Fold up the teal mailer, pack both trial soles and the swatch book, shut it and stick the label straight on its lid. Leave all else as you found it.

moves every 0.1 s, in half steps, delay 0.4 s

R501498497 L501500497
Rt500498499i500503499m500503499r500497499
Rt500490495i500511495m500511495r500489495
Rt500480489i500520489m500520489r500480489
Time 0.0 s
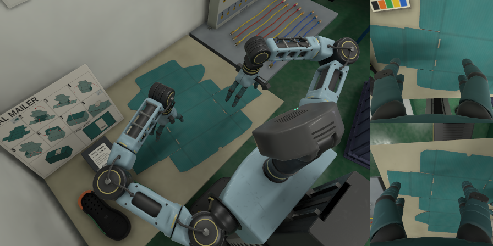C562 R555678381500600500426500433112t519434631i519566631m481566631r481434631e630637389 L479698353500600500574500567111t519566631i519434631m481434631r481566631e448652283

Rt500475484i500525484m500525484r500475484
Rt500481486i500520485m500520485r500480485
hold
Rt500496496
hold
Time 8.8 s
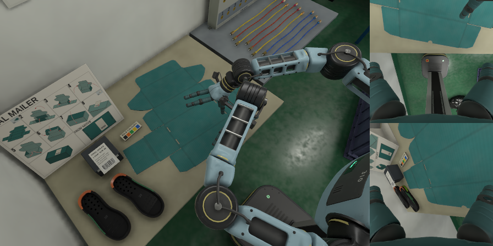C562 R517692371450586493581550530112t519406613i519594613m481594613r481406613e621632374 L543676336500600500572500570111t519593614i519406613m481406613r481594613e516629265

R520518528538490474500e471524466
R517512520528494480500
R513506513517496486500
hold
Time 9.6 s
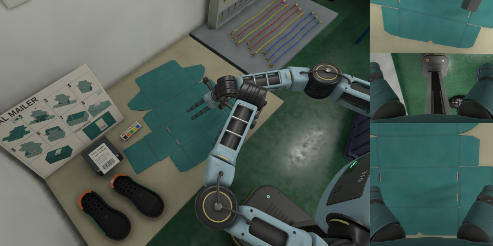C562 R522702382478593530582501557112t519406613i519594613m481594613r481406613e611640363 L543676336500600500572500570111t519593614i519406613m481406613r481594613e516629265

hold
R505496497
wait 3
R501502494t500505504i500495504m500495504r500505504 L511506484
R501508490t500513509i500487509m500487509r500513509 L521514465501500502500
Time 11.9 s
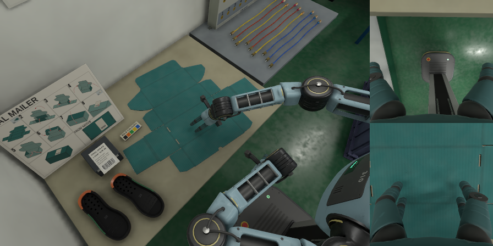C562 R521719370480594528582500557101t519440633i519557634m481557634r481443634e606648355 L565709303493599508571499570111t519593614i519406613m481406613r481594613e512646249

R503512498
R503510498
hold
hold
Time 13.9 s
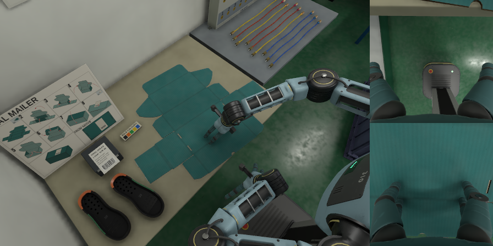C562 R538724360489598514576499565112t519435631i519566631m481566631r481432630e616649366 L557729300480596521572500570111t519593614i519406613m481406613r481594613e513654242

R547508477489494490500 L501534502507500507500
R532508487r500507503 L501520502
Rm500498501
R511508495
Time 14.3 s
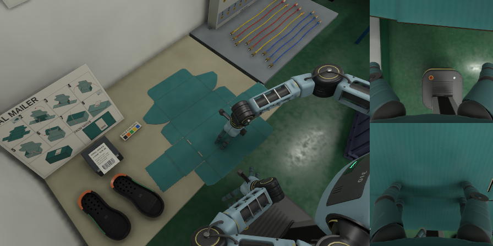C562 R550724353497600503572500569112t519434631i519566631m481567631r481433631e623650373 L556740300473592528572500570111t519593614i519406613m481406613r481594613e515659242

Rr500507502
Ri500499500m500497501
hold
Rt500499500
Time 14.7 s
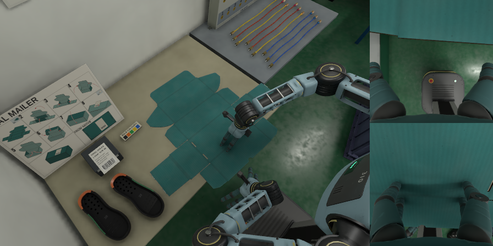C562 R553724352499600500571500570112t519434631i519567631m481567631r481434631e625650374 L555742301472591529572500570111t519593614i519406613m481406613r481594613e516661243

hold
Ri500499501
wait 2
R508494497
R504482500500502500500t499500501
R490470514501502502500m500497501
R470464531504504502500t500501500m500499500r500501501
R453472549504504502500m500501500r500496499 L502498499
R440484559504506502500r500495498
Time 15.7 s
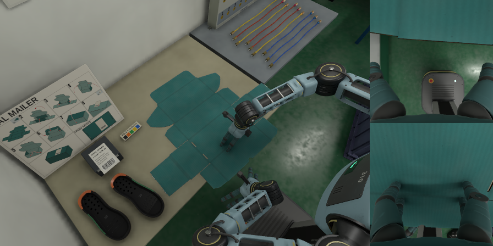C562 R554724352500600500571500570112t519433631i519566631m481566631r481435631e625650374 L555742301472591529572500570111t519593614i519406613m481406613r481594613e516661243

R435492565503506505500
R433498566503506505500
R438510563506504506500 L497500502
R446522553506504506500r500499500 L489500505
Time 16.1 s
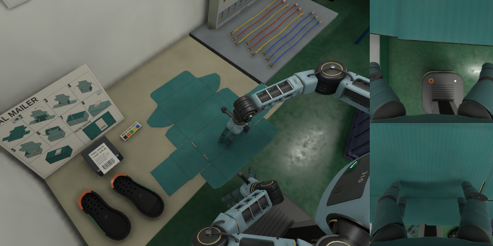C562 R549719357499600502573500569112t519434631i519566632m481565632r481437633e621648372 L556742301472591529572500570111t519593614i519406613m481406613r481594613e516661243

R465532534 L478500510
R485534517505504504500 L471498514
R496526505 L464498518
L464496518
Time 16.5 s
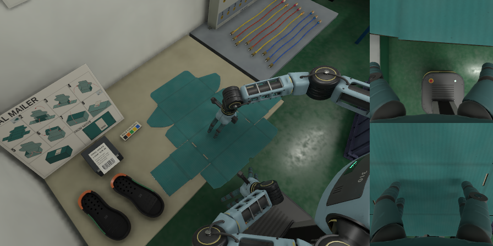C562 R537720368497600503575500566112t519434631i519566632m481566632r481435631e613649364 L555742301472591529572500570111t519593614i519406613m481406613r481594613e516661242

R503508501501500502500 L471488514501506502500
L480474513501512502500
L486452511504512502500
Rm500499500 L490434514505508504500
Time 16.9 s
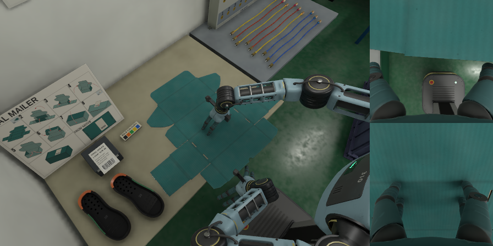C562 R534724371496600505576500565112t519434631i519566632m481566631r481434631e610650360 L550742303472591529572500570111t519593614i519406613m481406613r481594613e515658241

Rr500501500 L484422520506502506500e486456492
L479416527506500506500t500502498e488456496
L471418537506498506500e488456500
L464424544505498504500t500503498
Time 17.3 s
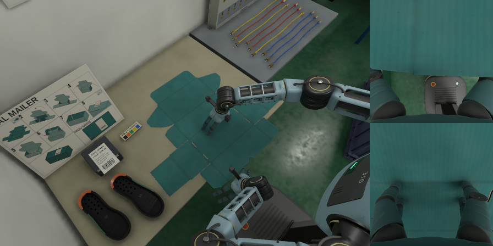C562 R534724371496600505576500565112t519434631i519566632m481566631r481433631e610651360 L547737305473591532575500566111t518593614i519406613m481406613r481594613e513654239

Rr500502501 L458432553505498504500
L454440558505498504500
L448450564
L443460567
